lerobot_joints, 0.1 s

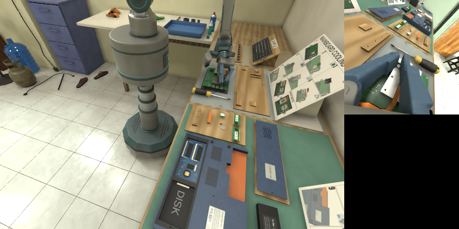R joints -5 63 110 -84 64 -16, 504 -179 870, 4 -89 -45, -98 -11 13, 7. Torso joints 274. Base. Camera 352 -940 1360, -11 69 -72, 99 17 2
{"j1.pos": -5.2, "j2.pos": 62.7, "j3.pos": 110.4, "j4.pos": -84.1, "j5.pos": 63.8, "j6.pos": -16.1, "grip.pos": 8, "t1.pos": 274.1, "forward.pos": 0.0, "left.pos": 0.0, "turn_left.pos": 0.0}

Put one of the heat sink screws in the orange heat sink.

{"j1.pos": -5.0, "j2.pos": 62.8, "j3.pos": 109.9, "j4.pos": -83.3, "j5.pos": 63.5, "j6.pos": -17.1, "grip.pos": 25, "t1.pos": 274.0, "forward.pos": 0.1, "left.pos": 0.0, "turn_left.pos": 0.0}
